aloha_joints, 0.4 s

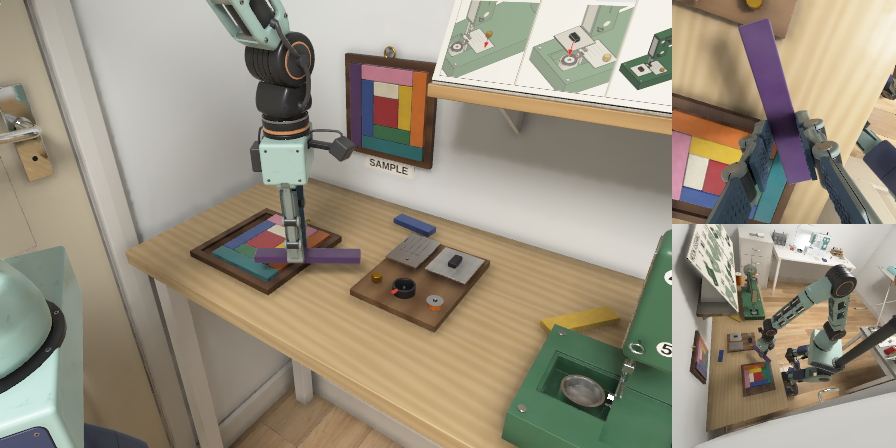R joints -27 26 -2 121 2 33 53, 402 177 843, 1 1 -100, -48 -87 -1, 27. Torso joints 310. Base. Camera 202 -432 1248, 35 79 -51, 91 -42 -3
[-0.465, 0.447, -0.027, 2.106, 0.032, 0.580, 0.920, 0.19, 0.310, 0.000, 0.000, 0.000]

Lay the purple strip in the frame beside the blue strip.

[-0.541, 0.471, 0.056, 2.061, -0.032, 0.602, 0.816, 0.15, 0.310, 0.000, 0.000, 0.000]
